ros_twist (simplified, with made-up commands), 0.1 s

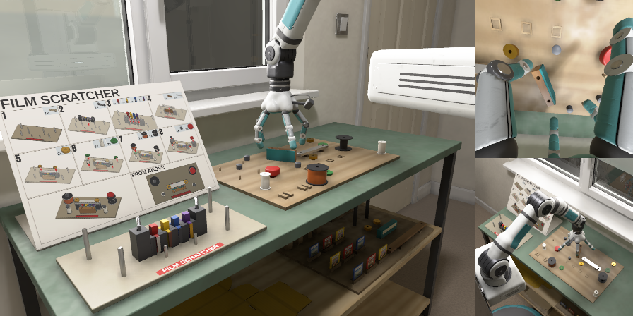R 620 112 836, 0 0 -100, 49 87 0, 116, tips 0 -66 147, 113 -36 129, 39 53 147, -39 53 147, -108 -35 133. Base. Camera -280 626 1103, 88 -37 -29, -39 -92 -2

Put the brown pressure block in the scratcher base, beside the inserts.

twist: {linear: {x: -0.001, y: 0.001, z: -0.024}, angular: {x: 0.00, y: 0.03, z: 0.01}}
gripper: {position: 0.116}
thumb: {thumb_x: 0.000, thumb_y: 0.000, thumb_z: 0.000}
index: {index_x: 0.000, index_y: 0.000, index_z: 0.000}
middle: {middle_x: 0.000, middle_y: 0.000, middle_z: 0.000}
ring: {ring_x: 0.000, ring_y: 0.000, ring_z: 0.000}
little: {little_x: 0.000, little_y: 0.000, little_z: 0.000}
cmd_vel: {linear: {x: 0.000, y: 0.000}, angular: {z: 0.00}}
